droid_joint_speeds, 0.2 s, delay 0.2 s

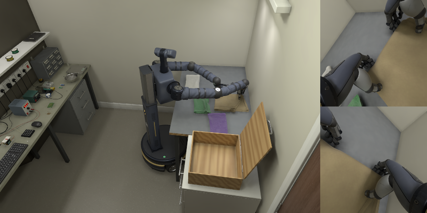R joints 82 21 -81 31 103 -69 -52, 716 -223 22, -9 -13 -99, 53 83 -16, 66, tips 15 6 124, 21 87 125, 4 87 125, -13 88 121, -27 87 110. L joints 83 -13 -92 61 58 -96 109, 557 -129 23, -12 -9 -99, -80 -57 15, 66, tips 15 -7 124, 21 -87 125, 4 -87 125, -12 -88 122, -28 -89 109. Torso joints 591. Base. Camera -551 -1620 1517, 23 71 -67, 93 -37 -7

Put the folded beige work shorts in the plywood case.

[0.01, -0.03, 0.01, -0.07, 0.01, -0.02, -0.04, 0.31, 0.000, 0.000, 0.000, 0.000, 0.000, 0.000, 0.000, 0.000, 0.000, 0.000, 0.000, 0.000, 0.000, 0.000, 0.000, 0.00, 0.00, 0.00, 0.00, 0.00, 0.00, 0.00, 0.32, 0.000, 0.000, 0.000, 0.000, 0.000, 0.000, 0.000, 0.000, 0.000, 0.000, 0.000, 0.000, 0.000, 0.000, 0.000, 0.000, 0.000, 0.000, 0.00]
